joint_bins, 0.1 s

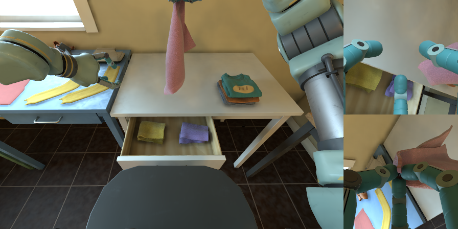R joints 104 12 -54 95 105 -139 -69, 595 -26 1225, 80 10 -59, -58 -7 -81, 4, tips 0 -12 145, 9 3 143, -9 2 143. L joints 104 64 -91 128 84 -68 -111, 537 220 1010, 70 -32 -64, 58 -26 77, 50, tips 0 33 147, 28 -16 147, -28 -16 147. Torso joints 262. Base. Head 0 49. Camera 104 2 1294, 66 0 -75, 0 -100 0

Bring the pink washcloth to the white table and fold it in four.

128 128 128 128 128 128 128 0 128 128 128 128 128 128 128 128 128 128 128 128 128 128 128 128 89 128 128 128 128 128 128 128 128 128 128 128 128 128 128 128
